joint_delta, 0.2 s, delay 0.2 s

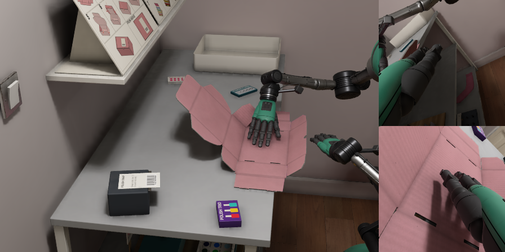R joints 34 46 -16 103 82 -79 -50, 504 -209 774, 5 8 -100, 29 95 9, 34, tips 57 103 74, 27 146 94, 5 158 95, -18 147 95, -40 121 88. L joints 21 37 -37 131 70 -62 -38, 323 -32 776, 1 -36 -93, -2 93 -36, 30, tips 55 -104 74, 27 -143 97, 4 -154 102, -18 -145 97, -40 -123 85. Torso joints 161. Base. Camera 808 1494 1706, -2 -89 -45, -100 3 -2

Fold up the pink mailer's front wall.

R501497483491482501499486t498501500i499496505m500494506r500498502l500499500 L502499501498502499500499t500500500i500500500r500499500l500500500 B500500500
